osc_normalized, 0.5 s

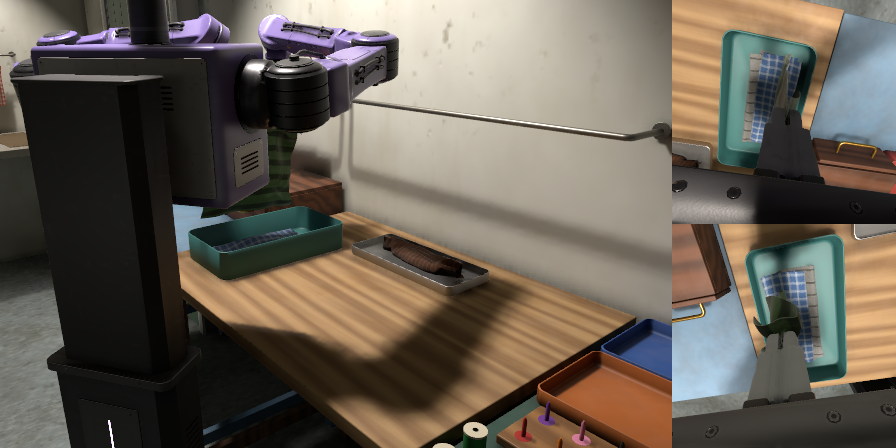R 535 -24 317, 3 -2 -100, -57 -82 0, 3. L 382 88 316, -3 2 -100, 57 82 0, 2. Base. Camera -804 -587 536, 90 29 -32, 30 -95 -1

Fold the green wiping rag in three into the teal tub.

[-0.002, 0.001, 0.004, 0.000, 0.000, 0.000, 0.91, -0.001, -0.001, 0.005, 0.000, 0.000, 0.000, 0.91, 0.000, 0.000, 0.000]
